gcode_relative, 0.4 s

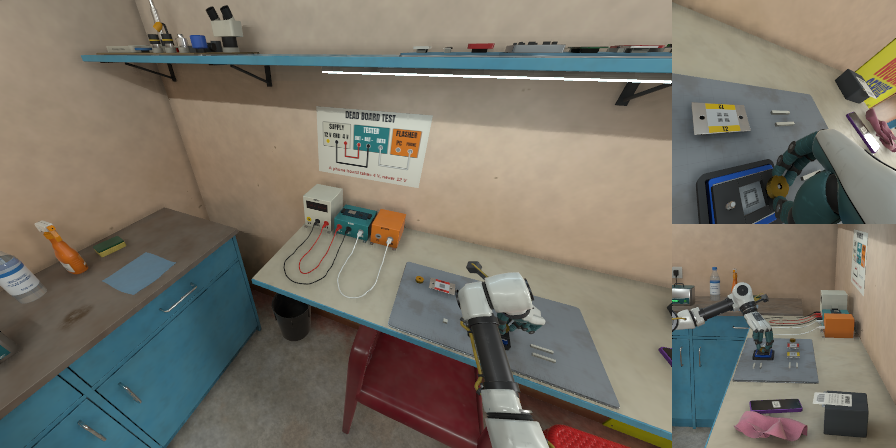R 502 -427 49, 0 0 -100, 40 -92 0, 15, tips 10 33 123, 25 64 125, 7 63 124, -10 43 56, -22 42 51. Base. Camera 84 -1 653, 82 4 -57, 4 -100 0

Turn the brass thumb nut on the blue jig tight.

G91 G1 X0.6 Y0.4 Z0.1 A0.0 B-0.1 C-7.2 S0.6
M100 (thumb) 2.3 1.0 -0.3
